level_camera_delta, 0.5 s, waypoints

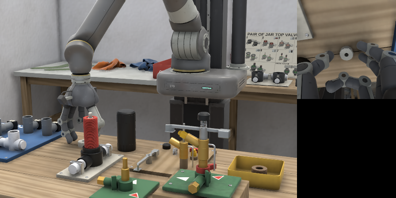R -216 420 1424, 0 100 0, -82 0 58, 60, tips 0 -43 176, 30 32 178, 0 40 178, -30 -25 119. Camera 456, 0 21 98, 100 1 0

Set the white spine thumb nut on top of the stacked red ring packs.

R500509500500500500480t500514500i500500501m500491501r500500500
